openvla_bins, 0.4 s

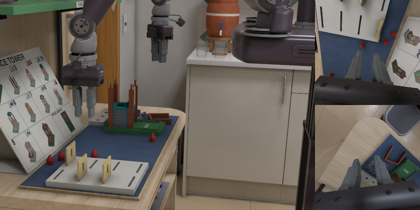R 6 -172 1727, -3 97 25, 63 21 -75, 32. L -189 18 1219, -1 97 25, -99 -5 16, 24. Base. Camera 467, 2 -97 -25

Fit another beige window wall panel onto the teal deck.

128 128 127 128 128 128 87 106 164 106 128 128 128 66 128 128 128
